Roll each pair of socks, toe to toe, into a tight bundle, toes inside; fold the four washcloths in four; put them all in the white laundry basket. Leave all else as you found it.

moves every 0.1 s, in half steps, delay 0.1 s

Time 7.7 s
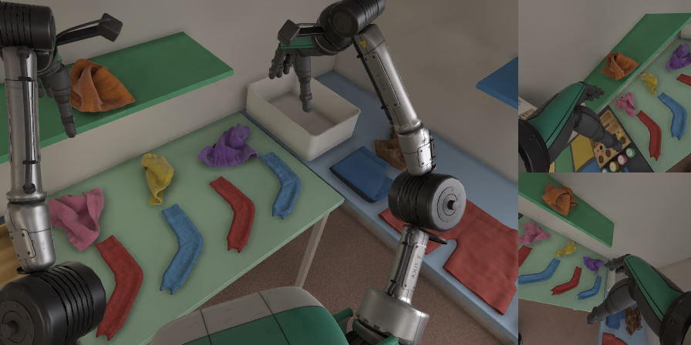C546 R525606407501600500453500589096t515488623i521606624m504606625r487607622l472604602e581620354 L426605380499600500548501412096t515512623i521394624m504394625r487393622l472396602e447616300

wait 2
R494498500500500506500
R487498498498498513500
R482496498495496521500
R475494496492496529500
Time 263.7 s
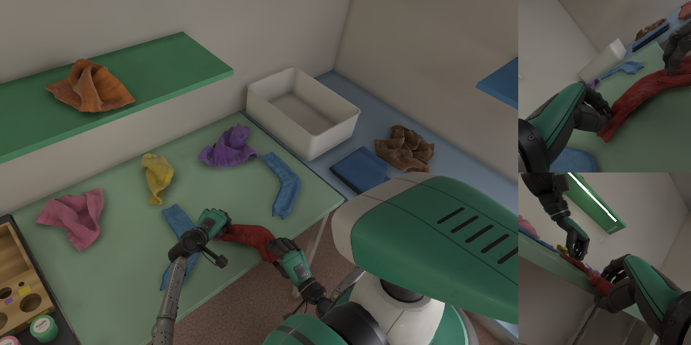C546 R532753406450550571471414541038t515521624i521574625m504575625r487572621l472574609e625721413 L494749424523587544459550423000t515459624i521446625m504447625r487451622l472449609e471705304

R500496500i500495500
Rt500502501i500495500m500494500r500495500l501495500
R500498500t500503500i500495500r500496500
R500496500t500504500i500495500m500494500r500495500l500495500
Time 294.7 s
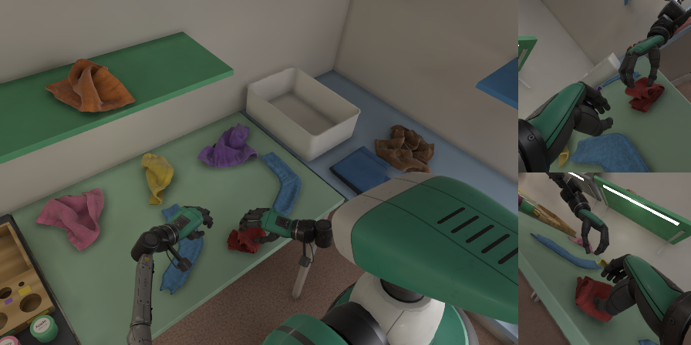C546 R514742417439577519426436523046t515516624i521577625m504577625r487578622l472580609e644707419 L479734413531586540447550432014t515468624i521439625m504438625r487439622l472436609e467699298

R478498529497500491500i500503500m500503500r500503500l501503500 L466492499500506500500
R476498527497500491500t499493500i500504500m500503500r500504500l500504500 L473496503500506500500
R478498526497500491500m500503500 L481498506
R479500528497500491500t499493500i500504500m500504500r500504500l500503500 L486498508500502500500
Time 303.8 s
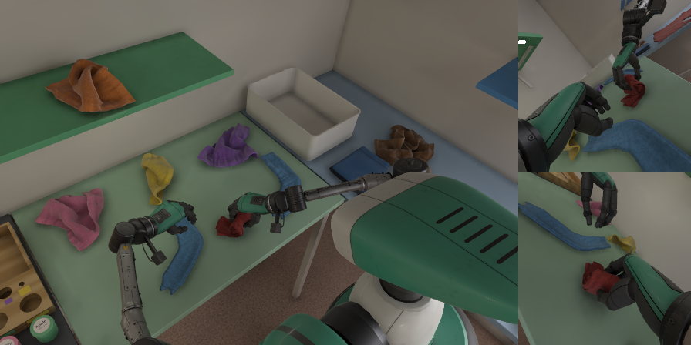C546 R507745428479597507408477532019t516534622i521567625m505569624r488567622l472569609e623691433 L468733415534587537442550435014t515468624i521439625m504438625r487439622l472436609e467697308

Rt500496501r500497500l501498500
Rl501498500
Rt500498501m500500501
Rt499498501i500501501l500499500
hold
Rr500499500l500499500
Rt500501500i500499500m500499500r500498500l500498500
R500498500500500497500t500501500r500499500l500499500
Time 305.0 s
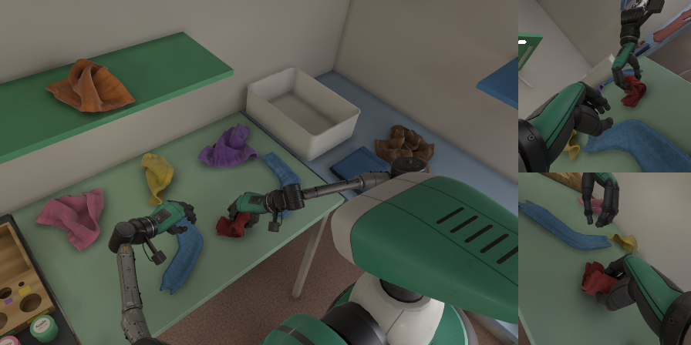C546 R507744428483598506407482532022t515529624i521566626m504566625r488563622l473565609e621690434 L468733415534587537442550435014t515468624i521439625m504438625r487439622l472436609e467697308

R493496501494498479500t501510497i500494498l500497500
R490496501492496474500
R489496502491494473500t500503499i500497500r500498500l500498500
R489496502491494473500t500502500i500498500r500499500l500499500
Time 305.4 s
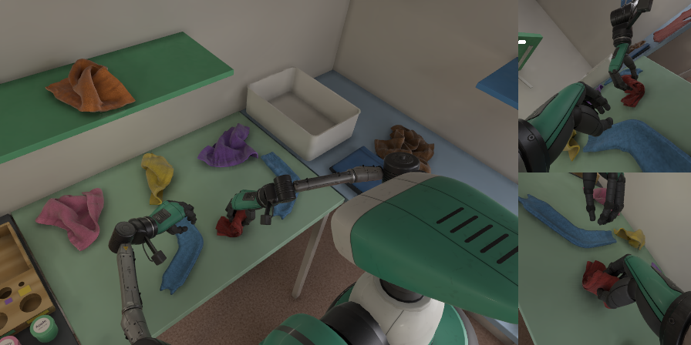C546 R506744429498600502405497531011t516536623i521562624m504563625r488560622l472562609e614687435 L468733415534587537442550435014t515468624i521439625m504438625r487439622l472436609e467697308

R489496502491496473500t499494502i500502501m500501501r500504500l500504500
R487496501492496474500r500505500l500505500
R487496501492496474500t499495501
R489496502491496473500t500497500e441482489
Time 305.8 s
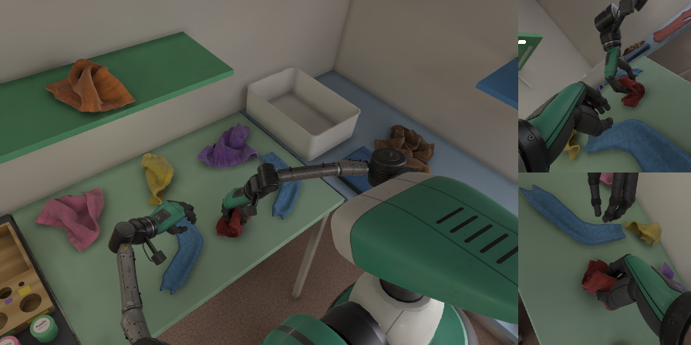C546 R504743429518598496406518527017t515531624i521563625m504564625r488562622l472564609e603684434 L468733415534587537442550435014t515468624i521439625m504438625r487439622l472436609e467697308

R487496504493494471500
R486498502494494470500t500501500
R486500500494496470500t500502500
R486500502493496471500
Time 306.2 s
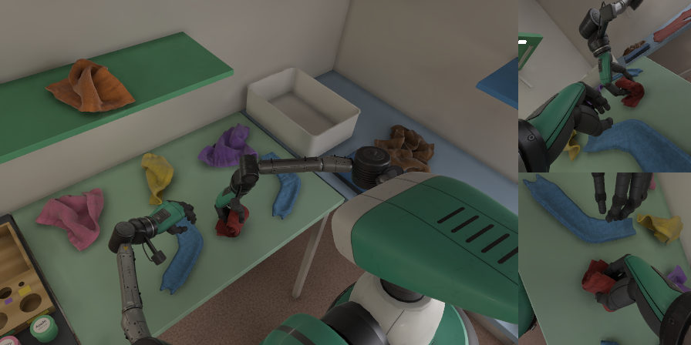C546 R502743429539592491411540522020t515528625i521564626m504564626r488564622l472566609e590681431 L468733415534587537442550435014t515468624i521439625m504438625r487439622l472436609e468697308

R486500502494494473500
R486500502495494472500
R486500502494496470500
R490498501494496479500
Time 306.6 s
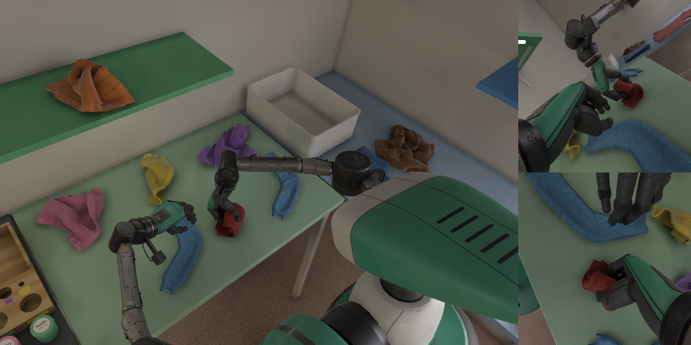C546 R500743430558581489421559517019t515530625i521564626m504564626r488564622l472566609e574679423 L468733415534587537442550435014t515468624i521439625m504438625r487439622l472436609e468697308

R497498500497498491500
hold
hold
hold
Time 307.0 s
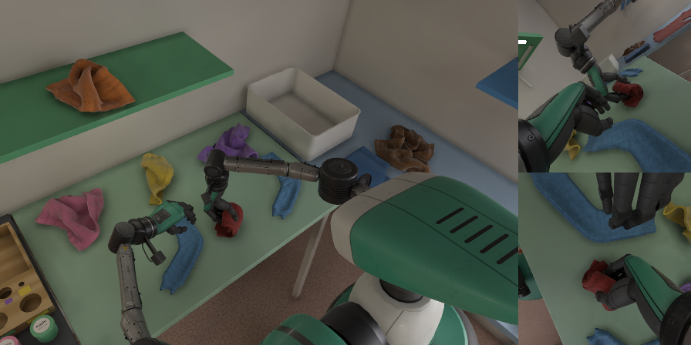C546 R499742430566574487427567514019t515530625i521564626m504564626r488564622l472566609e567679416 L468733415534587537442550435014t515468624i521439625m504438625r487439622l472436609e468697308

hold
R494498500504500510500t500498500i500502500m500502500r500503500l500503500 L493498493
R490498501505500520500 L488496490
R490498504505502526500t500496500i500505500m500504500r500505500l500505500 L485494487
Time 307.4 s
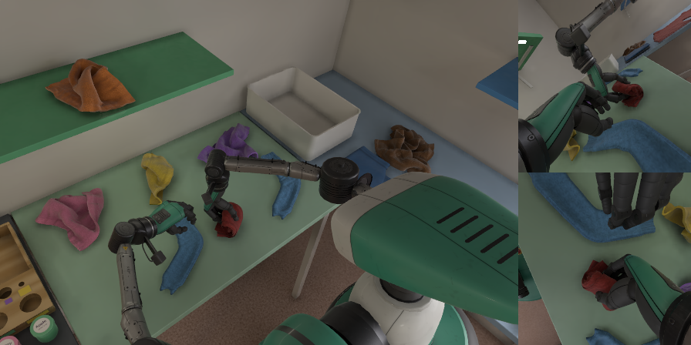C546 R499742430564576488425565515020t515529625i521564626m504564626r488564622l472566609e568679418 L467733414534587537442550435014t515468624i521439625m504438625r487438622l472436609e467697308

R491498503505502526500t500499500i500501500m500501500r500501500l500502500 L485494487
R491498503505500526500t500495500i500505500m500505500r500505500l500505500 L483496488
R490496501505500526500t500499500i500501500m500501500r500501500l500501500 L485496490
R489496502505500526500t500494500i500506500m500506500r500506500l500506500e537500523 L488496490
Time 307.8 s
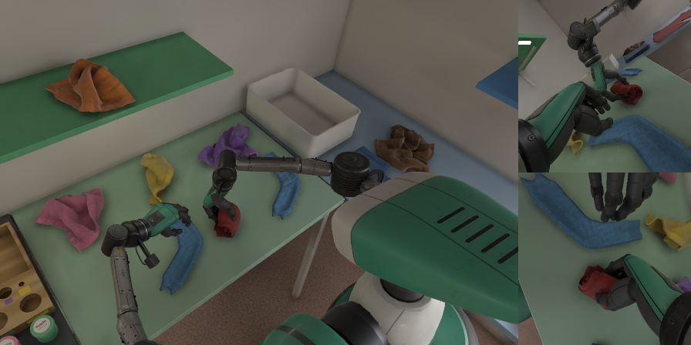C546 R496742430548587491415549517027t515526625i521568626m504568626r487568622l472571609e577680424 L464732411534587537442550435014t515468624i521439625m504438625r487438622l472436609e467696306

R489496502505502526500t500499500i500501500m500501500r500501500l500501500 L490494490
R489496502506502527500t500494500i500506500m500506500r500506500l500506500 L492494491
R489498502506500527500t500499500i500501500m500501500r500501500l500501500 L492494494
R487498504505500528500t500494500i500506500m500506500r500506500l500506500 L490496493
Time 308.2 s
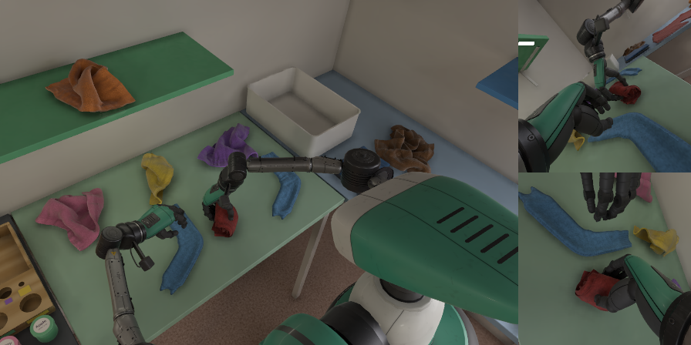C546 R493742431530595495407531519035t515522625i521572626m504572626r487573622l472575609e585681429 L462731409534587537442550435014t515468624i521439625m504438625r487438622l472436609e466696305

R489498502505500528500t500499500i500501500m501501500r500501500l500501500 L490496493
R490496501506500527500t500494500i500506500m501506500r500506500l500506500
R493496501506500527500t500499500i500501500m500501500r500501500l501500500
R494498503506500527500t500494500i500505500m500505500r500505500l500505500
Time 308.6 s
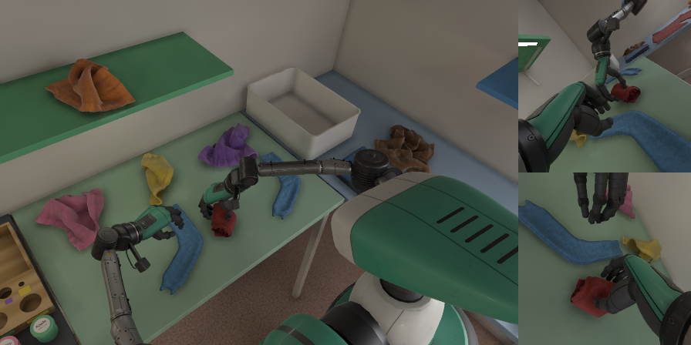C546 R489741432510599499402510519044t515518625i521577626m504577626r487577622l472579609e592683431 L460731408534587537443550435014t515468624i521439625m504438625r487438622l472436609e466695305

R494500503505500528500t500499500i500501500m500501500r500501500l500501500
R493500501505500528500t501495500i500505500m500505500r500505500l500505500
R493498501505502526500t501499500i500501500m500501500r500501500l500501500
R497500500504502521500t500496500i500504500m500504500r500504500l500503500
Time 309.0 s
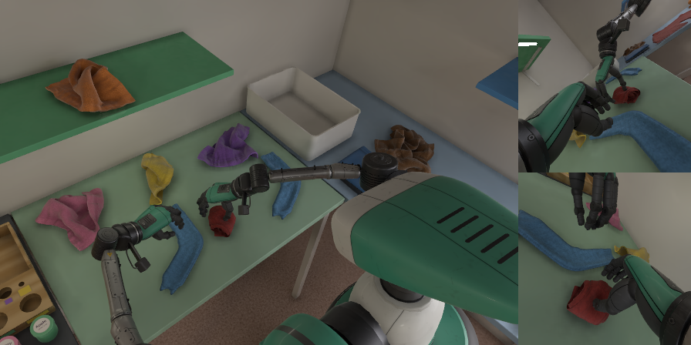C546 R487741432489599502402489519051t515514625i521580626m504580626r487581622l472583610e600687433 L460731408534587537442550435014t515468624i521439625m504438625r487438622l472436609e466695305

R500502500504500519500i500502500m500502500r500501500
R501502499504500516500t500497500i500503500m500503500r500503500l500503500
R503502500504500516500t500497500
R503500500504500516500t500498499
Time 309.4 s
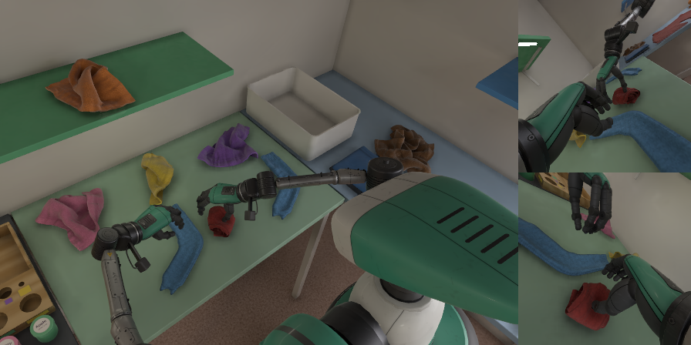C546 R486741432475597505405475519059t515510625i521584626m504584626r487584622l472587610e605691433 L460731408534587537442550435014t515468624i521439625m504438625r487438622l472436609e466695305

R503502500502500514500e517510498
R501502499
hold
R500500500501500501500
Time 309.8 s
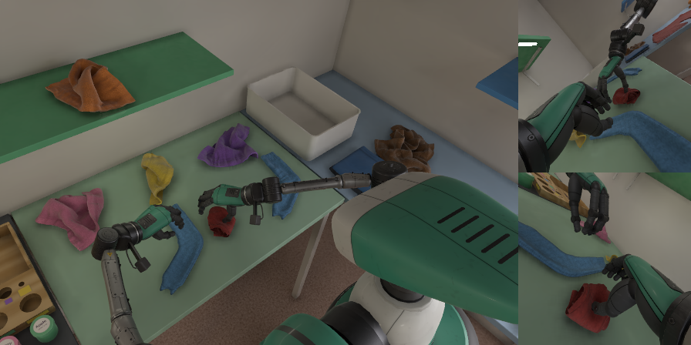C546 R486741432466594507408466518062t515508624i521585626m504585626r487585622l472588610e609693432 L460731408534587537442550435014t515468624i521439625m504438625r487438622l472436609e466695305

Rt501500500
hold
Rt501500501
hold
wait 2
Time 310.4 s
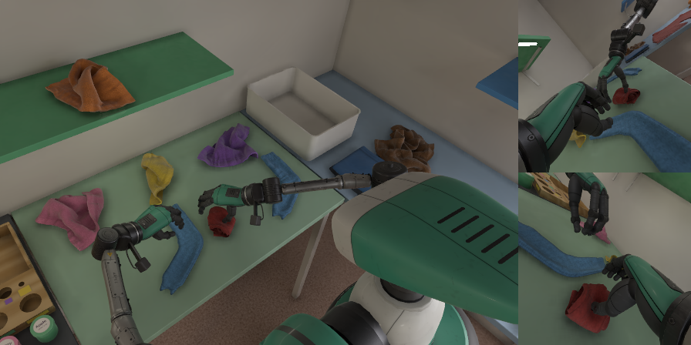C546 R486741432466594507408465518062t515508625i521585626m504585626r487585622l472588610e609693432 L460731408534587537442550435014t515468624i521439625m504438625r487438622l472436609e466695305

hold
Rt500501500
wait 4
R497494500499500499500t499499500i500502500m500502500r500502500l500502499
R496486501t499497499i500504499m500504499r500504500l501503499
R494482500t499495499l500504499
R494484500499500499500i500503500m500503500r500503500l501500500
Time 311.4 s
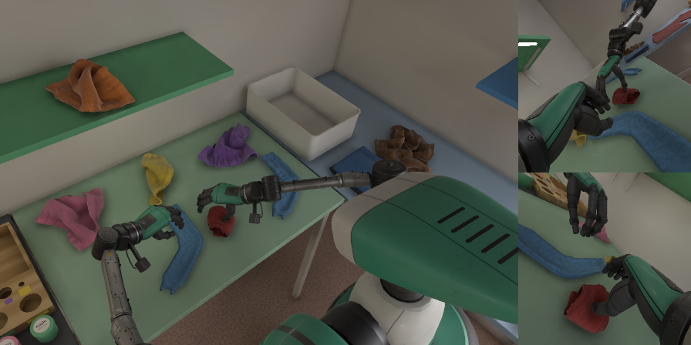C546 R486740432467594507408466519066t515506624i521587625m504587625r487588622l472590609e608692432 L460731408534587537442550435014t515468624i521439625m504438625r487438622l472436609e466695305

R494484500t500496500i500503500m500503500r500503500l500502499
R496484501500500497500t501499500i500501500m500501500r500501500l500501500
R496482501500498497500t501496501i500504500m500504500r500504500l500505498
R496484501499498496500t500499500i500502500m500502500r500502500l500501500
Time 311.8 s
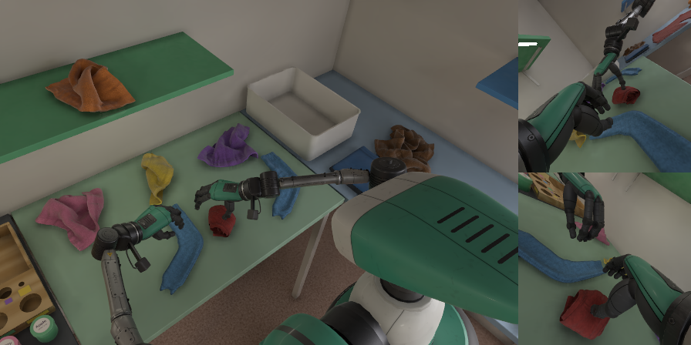C546 R484736432468595506407468519073t515502624i521590625m504590625r487591622l472592608e607690433 L460731408534587537442550435014t515468624i521439625m504438625r487438622l472436609e466695305

R496484501499500496500t500495500i500506500m500506500r500506500l500505498
R496482498499500496500t500498500i500503500m500503500r500503500l500502499
R496482498499500496500t500494500i500506500m500506500r500506500l500505498
R496484501499500496500
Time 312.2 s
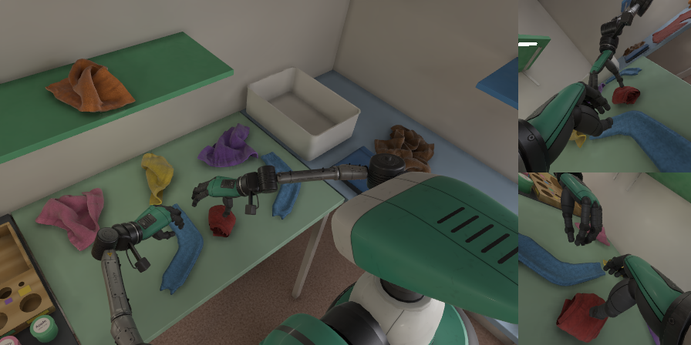C546 R484733432471596505406471518082t515498624i521596625m504595625r487596622l473596606e605688433 L460731408534587537442550435014t515468624i521439625m504438625r487438622l472436609e466695305

R497490500500500497500
hold
hold
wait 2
R517508495499502499500t500499500i500501500m500502500r500502500l500501499
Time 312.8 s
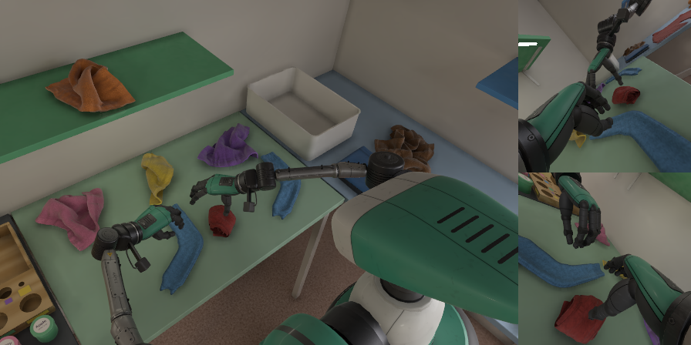C546 R483731433473596505406472518090t515494624i521599625m504599625r487600622l472599605e604686434 L460731408534587537442550435014t515468624i521439625m504438625r487438622l472436609e466695305

R536518489500504497500t500498500i500502500m500503500l500502499
R543522485500506497500t500497500i500503500m500503500r500503499
R540520484
R529524490500502497500
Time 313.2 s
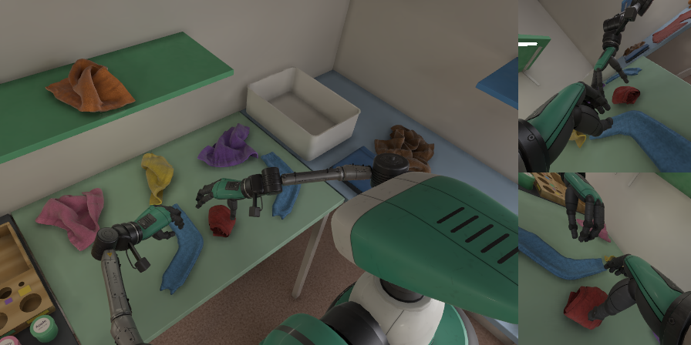C546 R489734431474596506406474521095t515492624i521602625m504602625r487602622l472601604e609688434 L460731408534587537442550435014t515468624i521439625m504438625r487438622l472436609e466695305

R514528495
R507530496499500496500
R506530497e500504500
R504524499
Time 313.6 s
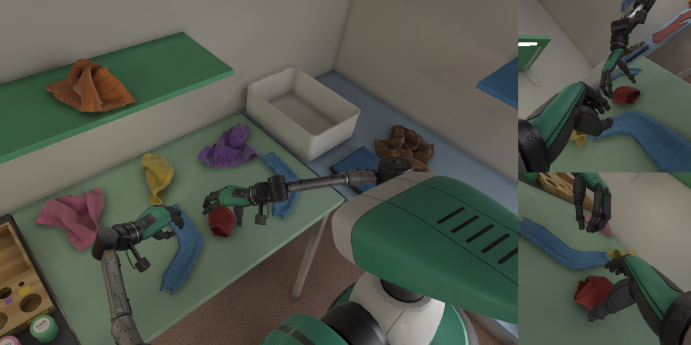C546 R493740429476597506406476522096t515491624i521603625m504602625r487603621l472601604e612691433 L460731408534587537442550435014t515468624i521439625m504438625r487438622l472436609e466695305

R503520500
R503516500
R501516499
R500510500
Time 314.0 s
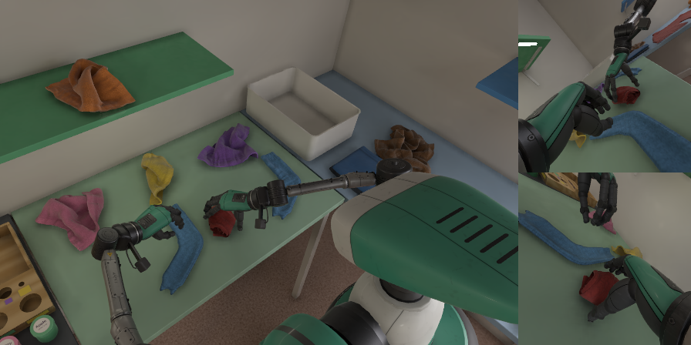C546 R494745429477597505405476522096t515491624i521603625m504602625r487603621l472601604e612692433 L460731408534587537442550435014t515468624i521439625m504438625r487438622l472436609e466695305

R500504500
hold
Rt500503500i500497500m500498500r500497500l500499501
Rt500505501i499497501m500499500
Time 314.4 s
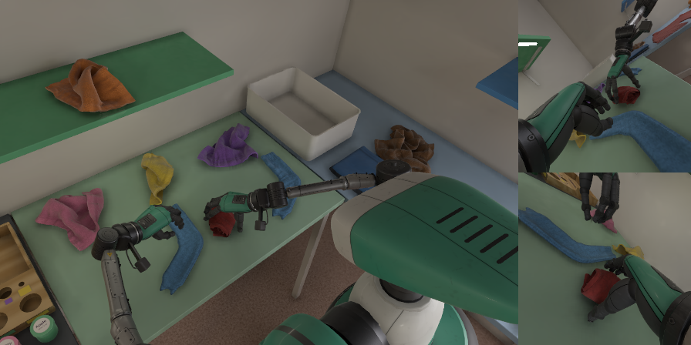C546 R494747429477597505405476522096t515491624i521603625m504602625r487603621l472601604e612693433 L460731408534587537442550435014t515468624i521439625m504438625r487438622l472436609e466695305

Rt500502500i500498500m500498500
hold
Rt500502500i500498500m500497500r500497500
Rt500502500i500502499m500497500l500499501
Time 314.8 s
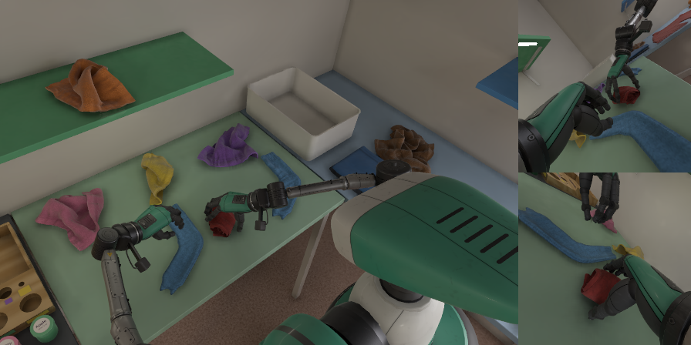C546 R494747429477597505405476522089t515494624i521597627m504600625r487600621l472600605e612693433 L460731408534587537442550435014t515468624i521439625m504438625r487438622l472436609e466695305

hold
Ri500504498l500498501
Ri500504498
Ri500504498
Rt500503500i500508498m500499500r500498501l500499501
Rt500508501i500505499m500498500
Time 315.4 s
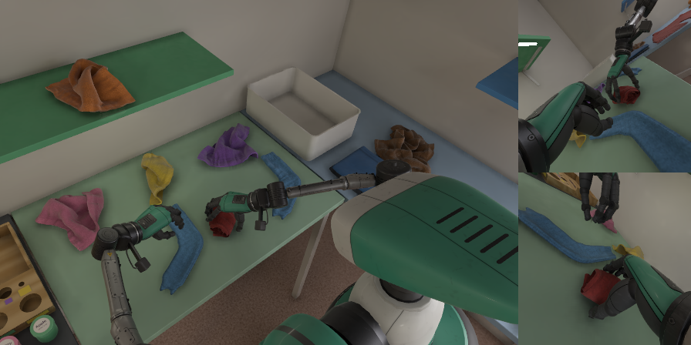C546 R494747429477597505405476522084t515497624i521595627m504598625r487597621l472597606e612693433 L460731408534587537442550435014t515468624i521439625m504438625r487438622l472436609e466695305

Rt500502500i500503498m500497500r500498500
hold
Ri500498499
Ri500496500
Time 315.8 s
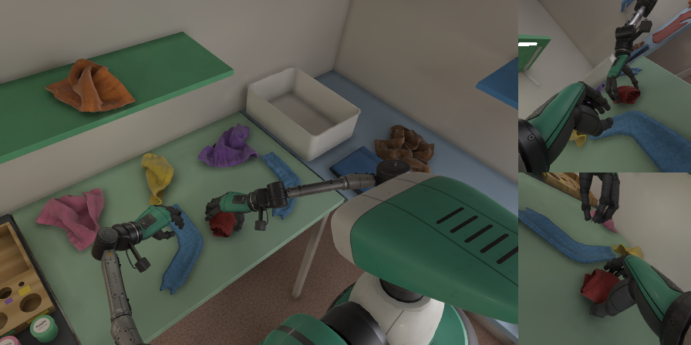C546 R494747429477597505405476522081t515500625i521598626m504595625r487595621l472596607e612693433 L460731408534587537442550435014t515468624i521439625m504438625r487438622l472436609e466695305

Rt500505500i500498501m500498500r500496500l500497501
Rt500501500i500498500r500498500l500501500
Rt500501500m500499500r500496500l500497501
Rt500506500i500495500m500498500r500497500l500496502
Rt500503500i500498500m500496500r500498500l500496502
Ri500496500l500499501
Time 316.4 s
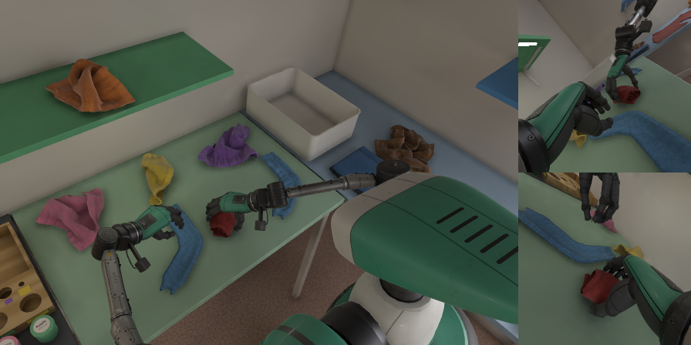C546 R494747429477597505405476522073t515504625i521593626m504592625r487590621l472592608e612693433 L460731408534587537442550435014t515468624i521439625m504438625r487438622l472436609e466695305

Rt500503500i500498500m500499500r500497500l500497501
Rt500509500i500495500m500498500r500496500
Rt501515500i500493501m500496500l500497501
Rt501514499i500493500m500495500r500497500l500497500
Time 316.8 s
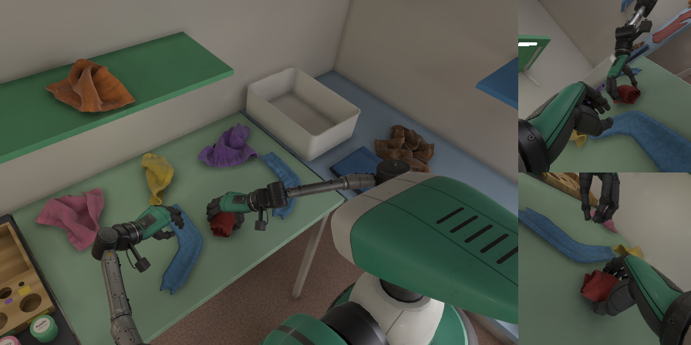C546 R494747429477597505405476522063t515510625i521589626m504589625r487587621l472589609e612693433 L460731408534587537442550435014t515468624i521439625m504438625r487438622l472436609e466695305

Rt500511499i500492500m500494500r500495500l500495500
Rt500507499i500493499m500493500r500493500l500493500
Rt500503499r500493500l500496500
Rt500498500i500499500r500496500l500497500
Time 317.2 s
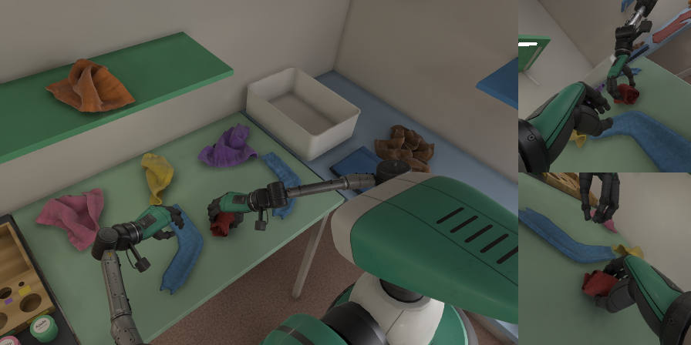C546 R494747429477597505405476522042t516523624i521579625m504581625r487581621l472582610e612693433 L460731408534587537442550435014t515468624i521439625m504438625r487438622l472436609e466695305

Rt499492501i500502500m500500499r500501500l500501500
Rt499489501i500503500m500502500r500504500l500503500
hold
Rt500495500
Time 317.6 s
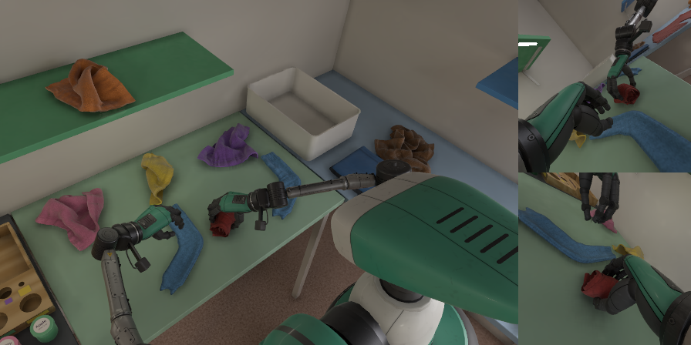C546 R494747429477597505405476522051t515515624i521581625m504581625r487581621l472583610e612693433 L460731408534587537442550435014t515468624i521439625m504438625r487438622l472436609e466695305

Rt500501500i500498500m500498500r500498500l500498500
Rt500506500m500499500r500494500l500494500
Rt501512499i500495500m500498500
R500498500t501515498i500493499m500497499r500496500l500496500
Rt501513498i500493499m500495499r500497500l500497500
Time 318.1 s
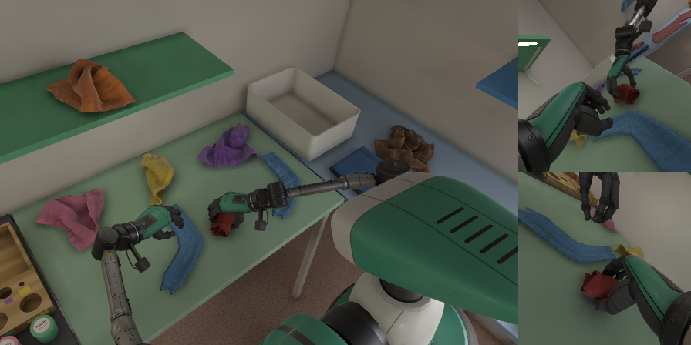C546 R494747429477597505405476522046t515518624i521579625m504580625r487577621l472579610e612693433 L460731408534587537442550435014t515468624i521439625m504438625r487438622l472436609e466695305

Ri500494500m500495500r500496500l500496500
Rt500505499i500496500m500495500r500495500l500495500
Ri500497500m500496500r500495500l500495500
Rt500503500i500496500m500496500r500495500l500496500
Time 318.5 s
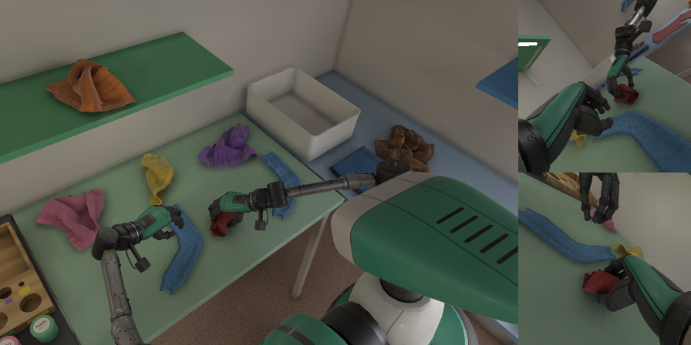C546 R494746429477597505405476522027t516531622i520571625m504575625r487573621l472575610e612692433 L460731408534587537442550435014t515468624i521439625m504438625r487438622l472436609e466695305

R501498499l500497500
Rt500504500i500496500m500497500r500497500l500497500
R500498500t500506499i500495499m500496500r500497500l500497500
Rt500507499i500495499r500497500l500497500
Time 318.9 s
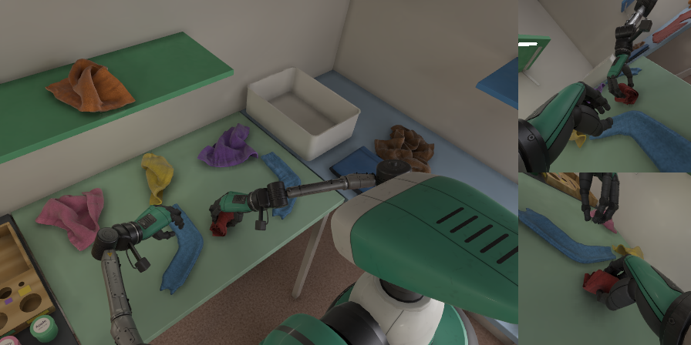C546 R494746429477597505405476522021t516533623i520568625m504571625r487568621l472570610e612692433 L460731408534587537442550435014t515468624i521439625m504438625r487438622l472436609e466695305

Rt500507498i500495499m500496499r500497500l501497500
Rt500506498i500495499m500496499r500497500l501497500
R500498500t500506498r500497500l500497500
Rm500497500
Ri500496499r500498500
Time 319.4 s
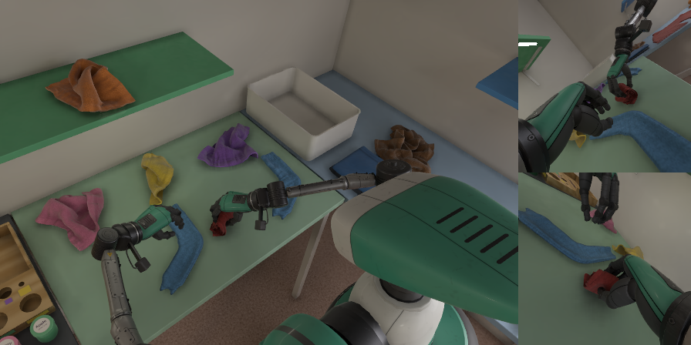C546 R494746429477597505405476522012t515538622i521564624m504566624r487563621l472565610e612692433 L460731408534587537442550435014t515468624i521439625m504438625r487438622l472436609e466695305

hold
Rt501506498i500495499m500498499l500499500
Rr500499500
Rm500497499
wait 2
R501488499499500499500t501507498r500499500
R501478499499500496500
R500474500499500496500l500499500
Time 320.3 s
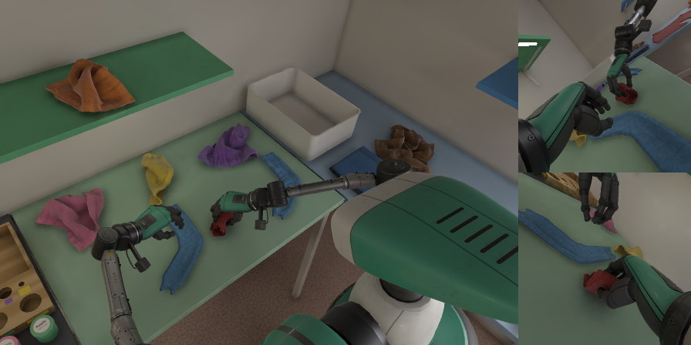C546 R494745429477597505405477522011t516538622i521563624m504564624r487561622l472563610e612692433 L460731408534587537442550435014t515468624i521439625m504438625r487438622l472436609e466695305

R497472500499502496500i500495499
R499462501497506491500r500499500
R499450501496510487500
R499444501496512484500e476462506
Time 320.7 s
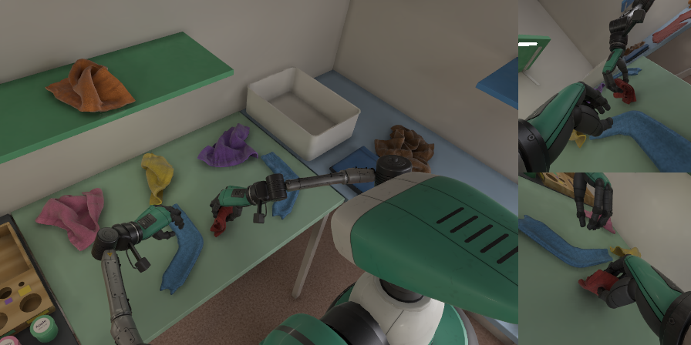C546 R494739429482598504405481524010t516538622i521563625m504564624r487561622l472562610e610689434 L460731408534587537442550435014t515468624i521439625m504438625r487438622l472436609e466695305

R499444501496512484500m500497500
R497444503495512486500
R499450501495510486500t501508498i500495499r500499500l501499500
R499468501496506490500i500494499
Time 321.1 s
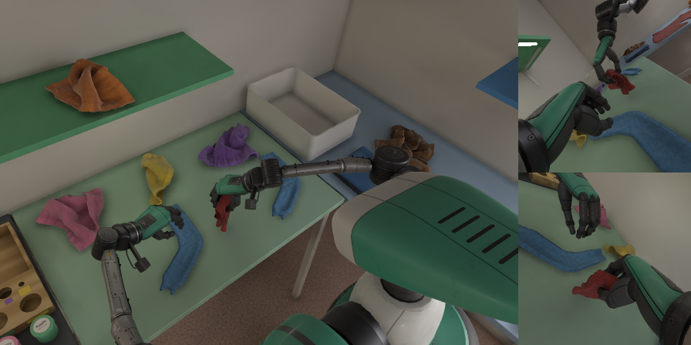C546 R494727430493600502406492533010t516538622i521563625m504564625r487561622l472562610e605681435 L460731408534587537442550435014t515468624i521439625m504438625r487438622l472436609e466695305

R500488500
Rt501509497m500497499r500498500l500499500
Ri499494498m500496499l500499500
hold
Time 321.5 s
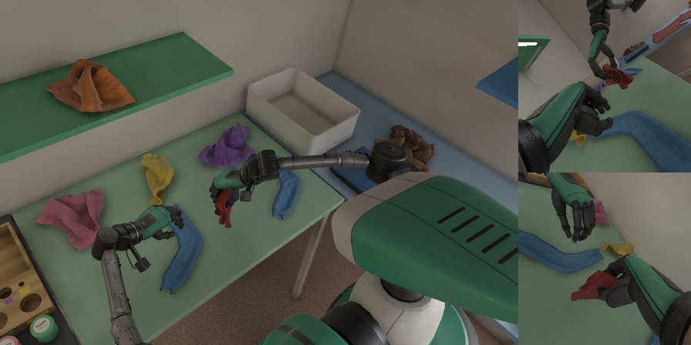C546 R494723430497600501407497536010t515538623i521562625m504563625r487560622l473561610e603679435 L460731408534587537442550435014t515468624i521439625m504438625r487438622l472436609e466695305

Rl500499500
Rt501508498m500498499
hold
hold
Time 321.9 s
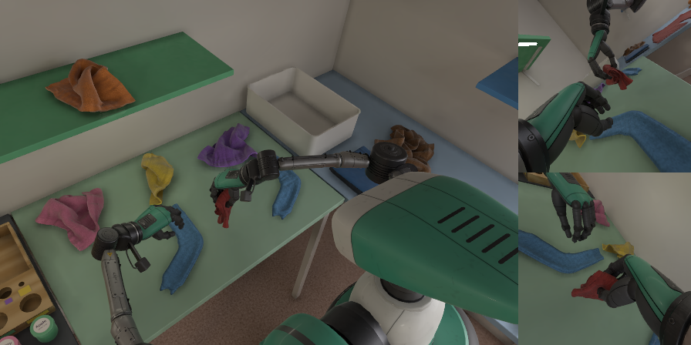C546 R494723430497600501407497536010t515537623i521562625m504562625r487559622l473560610e603679435 L460731408534587537442550435014t515468624i521439625m504438625r487438622l472436609e466695305

Rt501506498i500496499r500499500
hold
Rt501505498
R501498501i500496499 Lt500501500i500498500m500499500r500498500l500498500
